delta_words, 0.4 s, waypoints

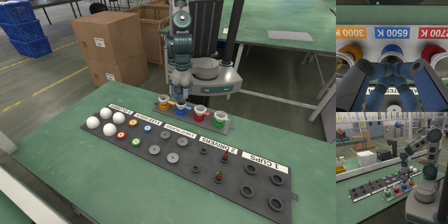R 50 483 654, 0 100 0, 29 0 -96, 0, tips 0 -8 157, 9 0 157, 0 11 158, -10 0 157. Base. Camera 575, -2 66 75, 100 3 0

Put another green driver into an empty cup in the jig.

R down 10 tipaway 0 close 1t500510494i485500492m500484491r514500492 B500500500
